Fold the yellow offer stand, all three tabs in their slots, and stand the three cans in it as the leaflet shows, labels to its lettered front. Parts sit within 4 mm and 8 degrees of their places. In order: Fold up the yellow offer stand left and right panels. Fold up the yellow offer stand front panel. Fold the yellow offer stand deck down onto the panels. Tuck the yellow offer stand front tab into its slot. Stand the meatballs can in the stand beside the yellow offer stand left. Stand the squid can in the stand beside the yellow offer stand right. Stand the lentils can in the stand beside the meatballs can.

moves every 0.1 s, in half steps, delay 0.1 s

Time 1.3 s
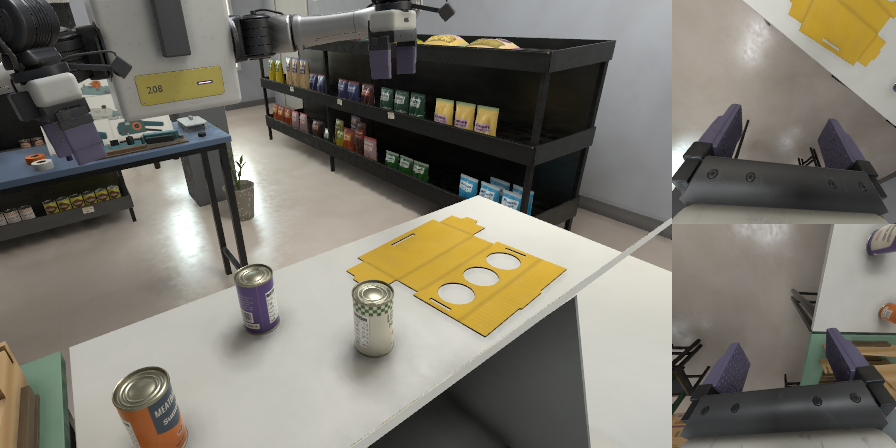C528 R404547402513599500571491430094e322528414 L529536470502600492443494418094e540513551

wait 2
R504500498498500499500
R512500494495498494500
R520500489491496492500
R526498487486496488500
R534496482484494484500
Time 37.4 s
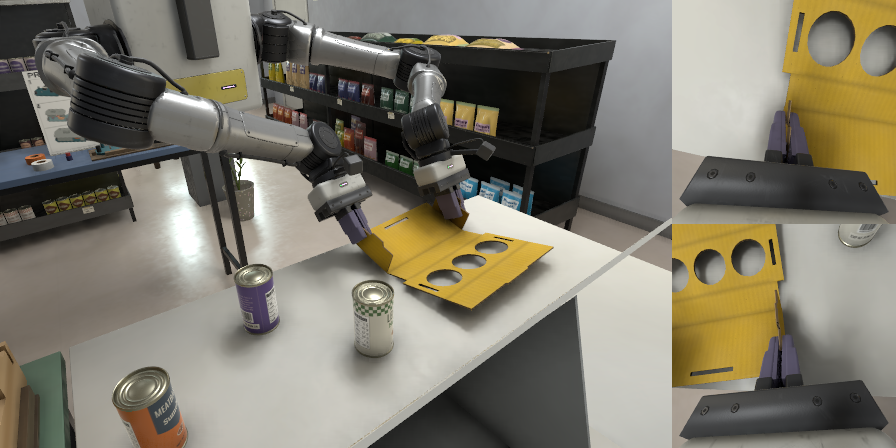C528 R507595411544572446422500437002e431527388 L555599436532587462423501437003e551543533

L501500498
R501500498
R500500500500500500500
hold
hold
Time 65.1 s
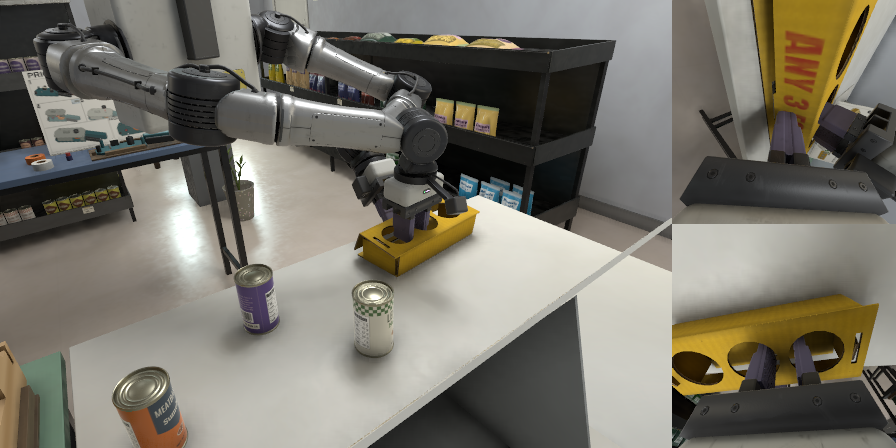C528 R529596415496600505422500437024e451533408 L525598430532570435531428437000e545559533

hold
L506504495
hold
hold
hold
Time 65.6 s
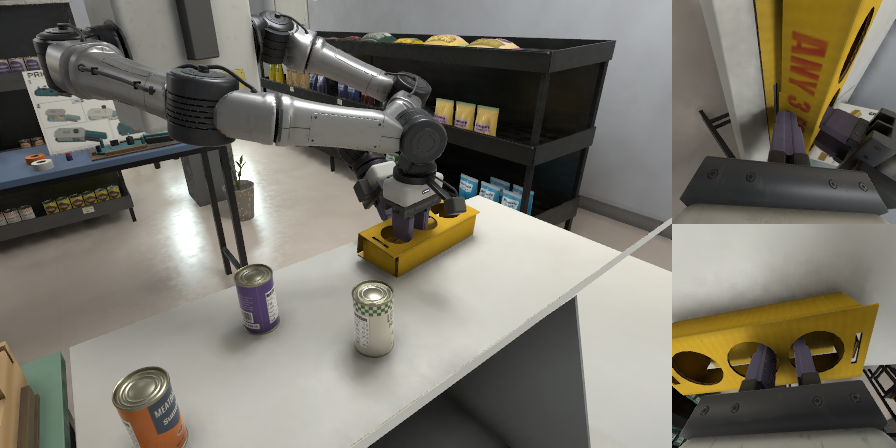C528 R529596415496600505422500437024e451533408 L525598429532570435531428438000e545559533

R497500508502498501500 L506506495
R496500509498498499500 L507510493
R496502509495498497500 L506512492
R497506508492496494500 L505514493
R497508508490496493500 L503514495
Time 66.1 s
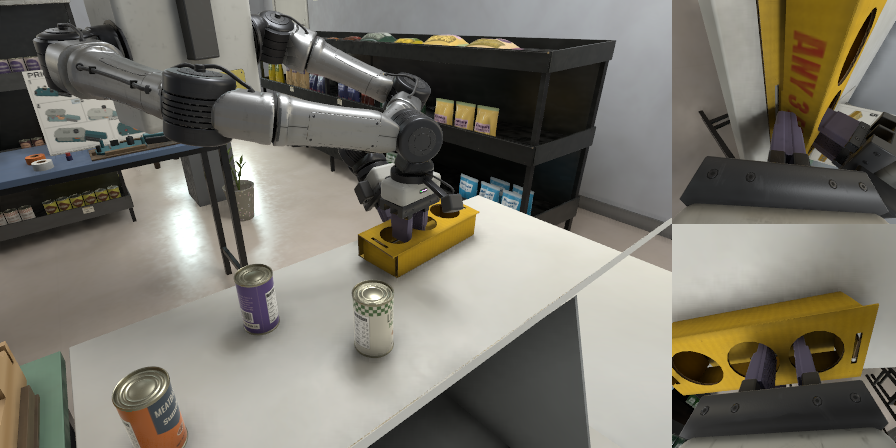C528 R529596415500600499422500438024e449532406 L526600429532570436531428437000e545560533

R497510508490496493500 L502512497
R497512508493496495500 L502510497
R497516508495496497500 L502510497
R498518506 L501510498
L499508502
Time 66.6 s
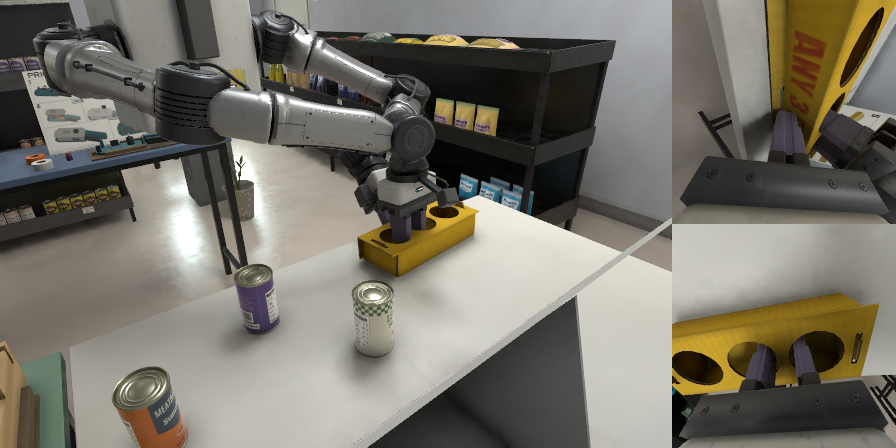C528 R529597415504600495422500437024e448532405 L526601429532569435530428438000e544561533

R499518504 L495504507
L493500510
R501516503 L492496512e494512508
L491492513e493516510
R499512504497498498500 L492492512
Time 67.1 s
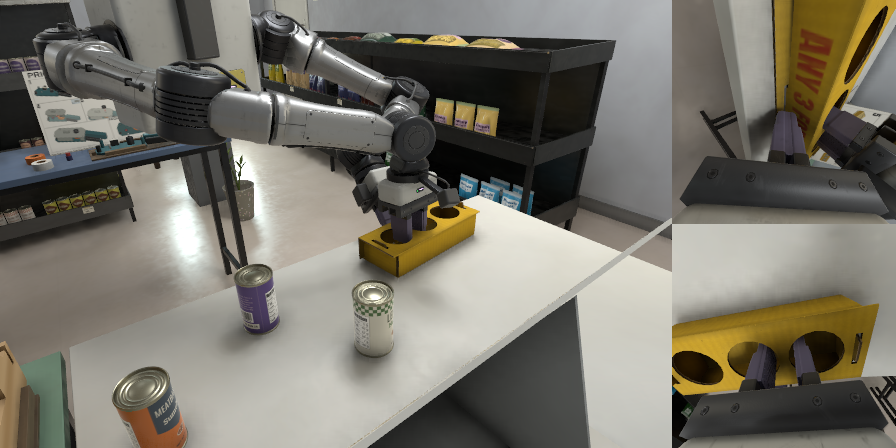C528 R529597415505600494422500437024e448532405 L524600431531570436531428437000e544563535

R499506504 L494492508
R501504503
hold
hold
R499504502500500500518 L495490521
